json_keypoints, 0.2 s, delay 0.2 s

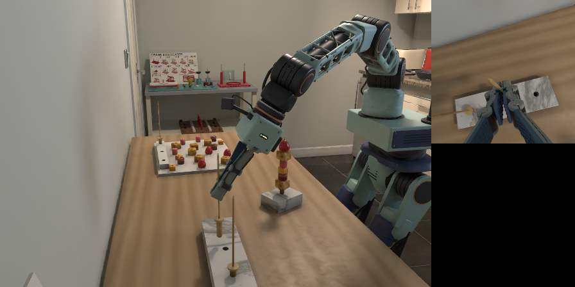R 680 454 168, 53 -2 -85, -2 -100 1, 3. Base. Camera 794 1160 504, -14 -94 -31, -99 15 -1
{"arm": {"points": [617.0, 455.7, 270.0, 680.5, 464.9, 167.9, 680.0, 442.3, 168.1]}, "base": [0.0, 0.0, 0.000]}

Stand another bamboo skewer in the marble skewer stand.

{"arm": {"points": [613.6, 474.9, 268.8, 677.2, 483.7, 166.9, 676.9, 463.7, 166.9]}}
